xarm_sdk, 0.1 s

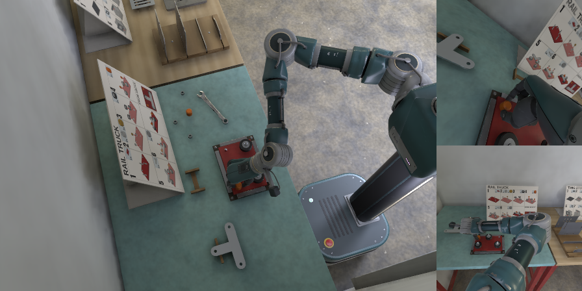R 549 -88 37, 0 0 -100, 98 -20 0, 11, tips 15 28 124, 15 63 126, 7 45 63, -10 43 56, -22 42 51. Base. Camera 730 291 1245, -12 -40 -91, -96 29 0
arm.set_servo_cartesian([549.2, -88.2, 37.5, 179.7, 0.0, 78.3])
arm.set_gripper_position(99)
arm.move_thumb(15.3, 27.7, 124.3)
arm.move_index(15.5, 62.7, 125.6)
arm.move_middle(6.9, 44.9, 63.1)
arm.move_ring(-9.7, 42.7, 55.7)
arm.move_little(-21.9, 42.1, 50.7)
base.move(0.0, 0.0, 0.0)

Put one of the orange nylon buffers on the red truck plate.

arm.set_servo_cartesian([549.3, -88.9, 43.9, 179.7, 0.0, 78.3])
arm.set_gripper_position(132)
arm.move_thumb(15.3, 24.7, 124.3)
arm.move_index(15.5, 65.7, 125.6)
arm.move_middle(6.9, 45.0, 63.0)
arm.move_ring(-9.8, 42.9, 55.4)
arm.move_little(-21.6, 42.1, 50.7)
